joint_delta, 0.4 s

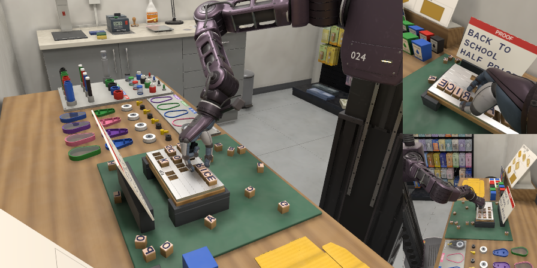R joints 74 63 -108 118 22 -47 108, 473 -185 86, 8 33 -94, 97 -23 0, 14, tips 13 20 104, 13 58 105, 5 36 61, -8 33 55, -18 33 48. Torso joints 746. Base. Camera 867 297 491, -57 -68 -46, -77 64 0

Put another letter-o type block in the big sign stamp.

R528504504516538483471500t500500500i500500500m500500501r500500501l500500502 B500500500
